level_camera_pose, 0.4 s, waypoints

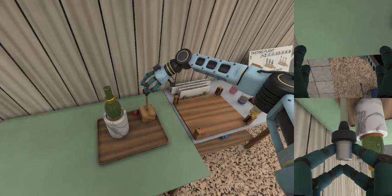R -11 371 471, -77 64 3, -4 0 -100, 17, tips 19 -15 130, 19 18 131, -19 5 126, -19 -5 126. L -496 276 126, 0 100 0, 98 0 18, 112, tips 19 66 131, 19 -66 131, -19 -66 131, -19 66 131. Base. Head -10 44. Camera 616, 0 70 72, 100 0 0
R497593368423564503496500400017t500500500i500500500m500500500r500500500 L376569281500600500598500518112t500500500i500500500m500500500r500500500 B500500500 E500500

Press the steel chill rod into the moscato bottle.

R493554365423564503496500400002t500530482i500454465m500471476r500529476
